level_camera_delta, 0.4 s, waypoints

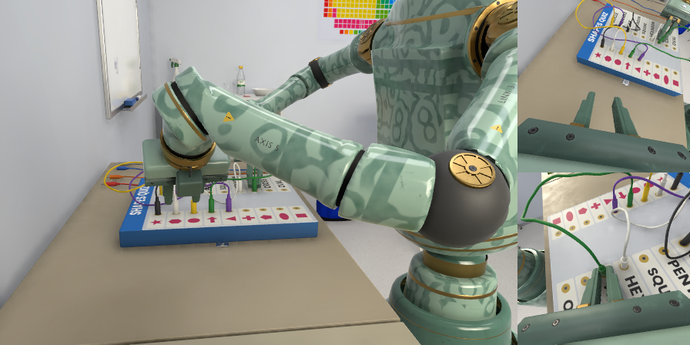R -8 304 1029, -1 70 -72, -100 1 2, 10. L -116 207 633, -20 71 67, 96 0 28, 30. Base. Camera 359, 0 26 97, 100 -1 0

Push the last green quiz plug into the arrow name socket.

R501504501502500500490 L500501500500501500500 B500501500
